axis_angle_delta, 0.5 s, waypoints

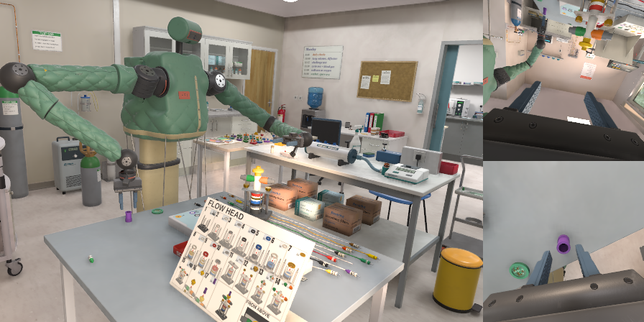R 302 -481 71, 0 0 -100, -39 -92 0, 45. L 597 238 320, -9 -100 0, 100 -9 0, 80. Base. Camera 1583 -1276 642, -62 75 -23, 76 65 5

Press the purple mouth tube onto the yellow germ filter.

right position: 0.0 0.0 -5.0; rotation: -0.51 -0.79 0.34 0.1
left position: 0.0 0.0 0.0
base: 0.0 0.0 0.0
